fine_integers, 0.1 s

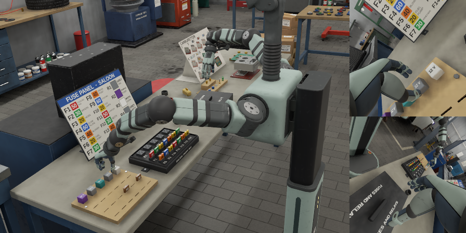R 519 -426 196, 0 0 -100, -14 99 0, 81, tips 13 -10 103, 18 89 104, 3 90 105, -11 90 102. L 601 370 52, 0 -1 -100, -100 -1 0, 40, tips 12 -13 104, 20 -66 105, 5 -66 105, -8 -34 55. Base. Camera -356 1321 920, 48 -75 -44, -86 -51 -6
51946,-42578,19624,2175,-31319,-47,8060,1253,-1034,10329,1775,8898,10427,331,8962,10528,-1055,8989,10218,60106,36981,5198,22312,-22039,46,4033,1200,-1321,10414,1992,-6610,10534,544,-6619,10534,-793,-3427,5496,0,0,0

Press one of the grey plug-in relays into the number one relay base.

51980,-42583,19602,2176,-31314,-52,8060,1251,-1032,10330,1776,8897,10428,329,8961,10529,-1056,8988,10219,60249,37208,2598,22359,-22043,74,4091,1210,-1296,10415,1986,-6586,10466,540,-6672,10557,-811,-3377,5431,2,1,0
